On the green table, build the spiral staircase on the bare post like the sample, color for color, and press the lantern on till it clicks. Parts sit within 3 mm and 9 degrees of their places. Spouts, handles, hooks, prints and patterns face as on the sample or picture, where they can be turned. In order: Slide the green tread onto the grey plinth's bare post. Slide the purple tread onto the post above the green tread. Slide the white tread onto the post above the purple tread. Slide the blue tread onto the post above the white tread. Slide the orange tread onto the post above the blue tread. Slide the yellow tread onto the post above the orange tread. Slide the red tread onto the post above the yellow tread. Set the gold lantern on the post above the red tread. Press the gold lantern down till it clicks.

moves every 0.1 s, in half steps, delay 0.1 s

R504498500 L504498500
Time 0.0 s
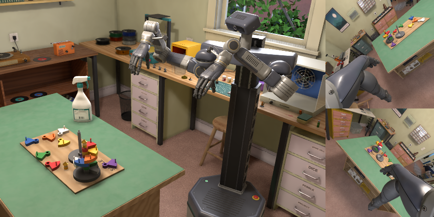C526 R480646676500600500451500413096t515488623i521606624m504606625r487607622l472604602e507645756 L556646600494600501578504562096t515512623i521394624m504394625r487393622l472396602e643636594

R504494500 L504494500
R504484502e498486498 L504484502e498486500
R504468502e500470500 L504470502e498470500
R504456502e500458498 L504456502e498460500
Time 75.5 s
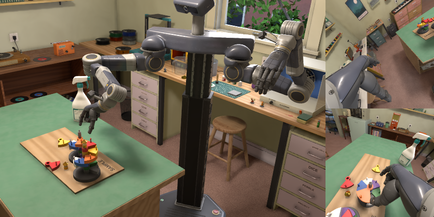C526 R419685584467590473438500578052t515501624i515592625m507544574r490540566l478540559e421629642 L604616546494600500564504577096t515512623i521394624m504394625r487393622l472396602e657633583

R455538576498500502500e493500584
R450538573
R446538569500498502500
R440538563500498502500e508500571
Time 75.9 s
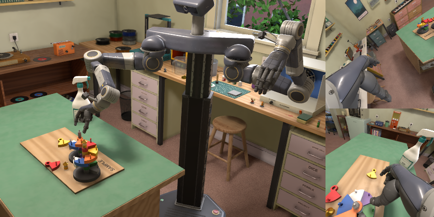C526 R409694599466590472437500578052t515501624i515592625m507544574r490540566l478540559e419630660 L604616546494600500564504577096t515512623i521394624m504394625r487393622l472396602e657633583

R433538556l501499501
R433536550498500502500e516524565
R441534543e517532555
R456532527e510522529
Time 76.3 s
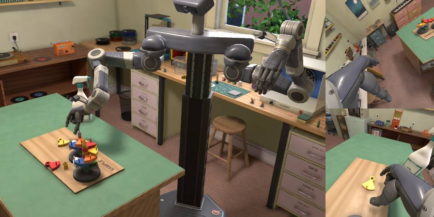C526 R395702611465589471436500577052t515501624i515592625m507544574r490540566l479539560e422633675 L604616546494600500564504577096t515512623i521394624m504394625r487393622l472396602e657633583

R471526514e504512506
R486516503500502502500e502516500
R496508500e502518498
Re502514498
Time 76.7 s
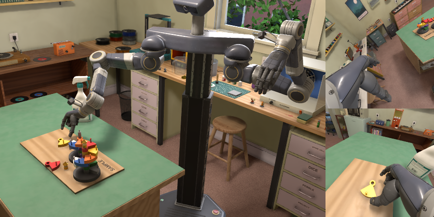C526 R389707613465589471437500578052t515501624i515592625m507544574r490540566l479539560e423637679 L604616546494600500564504577096t515512623i521394624m504394625r487393622l472396602e657633583

hold
hold
R498506498
R494516496
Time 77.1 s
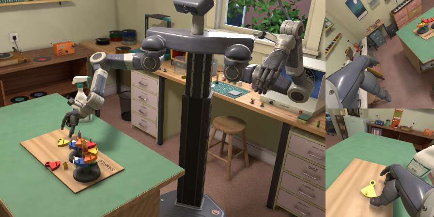C526 R389708613464589471437500578052t515501624i515592625m507544574r490540566l479539560e424638679 L604616546494600500564504577096t515512623i521394624m504394625r487393622l472396602e657633583

R488530491e503530488
R485540487e507546486
R485540489
R486530491500500500500t500504500i500495500
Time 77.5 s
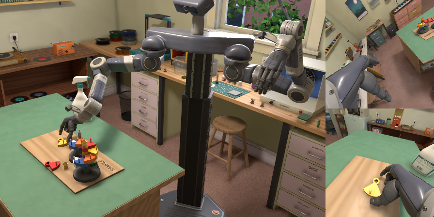C526 R386715611464589471437500578052t515501624i515592625m507544574r490540566l479539560e424644677 L604616546494600500564504577096t515512623i521394624m504394625r487393622l472396602e657633583

R492518496t500505500
R498508498t500505500i500495500
Rt500505500i500495500
Rt500505500i500495500
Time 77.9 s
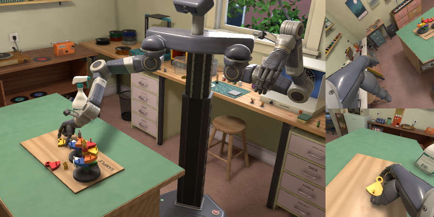C526 R384719609464589471437500578044t515506624i515587625m507544574r490540566l479539560e425648675 L604616546494600500564504577096t515512623i521394624m504394625r487393622l472396602e657633583

Ri500495500
Rt500501500i500498500
Rt500505500i501494500m500500499r500500499l500500499
Rt500510500i501490500m500500497r500500497l500500497
Rt500512500i501488500l501500497
R502488502t501513499i501488499m500500497r500500497
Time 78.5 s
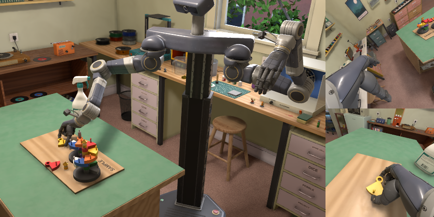C526 R384719609464589471437500578041t515508624i515584625m507544573r490540565l479539559e425648675 L604616546494600500564504577096t515512623i521394624m504394625r487393622l472396602e657633583

R502474502m500500497r500500497l501501497
R502460502m500500497
R506448502500498500500i500488499m500500497r500500497e495474510
R514446501500494500500m500500497r500501497l500500498e495468512
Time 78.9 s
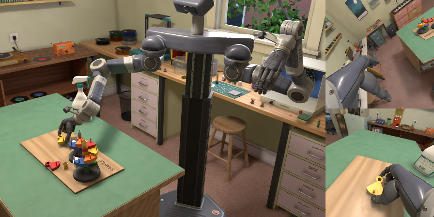C526 R384714609464589471437500578040t515509624i516583625m507544569r490540561l479540555e425646676 L604616546494600500564504577096t515512623i521394624m504394625r487393622l472396602e657633583

R524450497500490500500e497470514
R542454494500482500500m500500497r500501497l500500498e499470518
R558456493500474500500
R571458492500470500500
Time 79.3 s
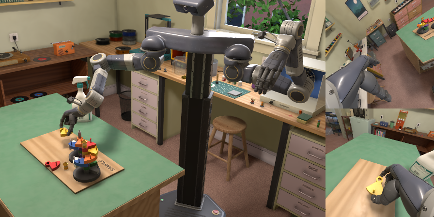C526 R388704609466589469433500574040t516509624i515583625m507544566r490541559l479540553e424639680 L604616546494600500564504577096t515512623i521394624m504394625r487393622l472396602e657633583

R575458490500466500500m500501498r500501499l500501499e505472524
R567460484500466500500e501468512
R556462475500468500500
R544464463500470498500r499501499l500501499
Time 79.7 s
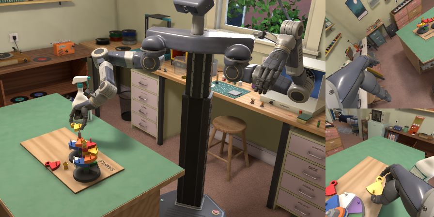C526 R404695606474589462417500556040t516509624i515583625m507545564r490542557l479540552e425633684 L604616546494600500564504577096t515512623i521394624m504394625r487393622l472396602e657633583

R537464452500470498500
R530462440500468500500e488478471
R524458429500466500500e486472463
R520458427498466500500e488476465
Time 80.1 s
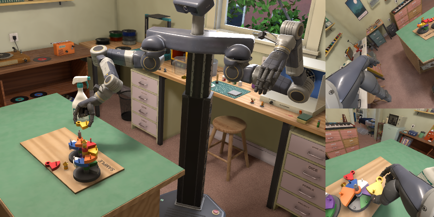C526 R415685595486589457405500532040t516509624i515583625m507545563r490542556l478542551e423628680 L604616546494600500564504577096t515512623i521394624m504394625r487393622l472396602e657633583

R518466435498470500500e492480469
R513482455500478500500
R508498474500488500500
R503508490498494500500
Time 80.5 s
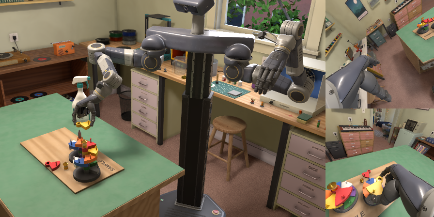C526 R419679580495589455400500510040t516509624i515583625m507545563r490542556l478542551e421624673 L604616546494600500564504577096t515512623i521394624m504394625r487393622l472396602e657633583

R502510498
Rt499512499r500501500
hold
hold
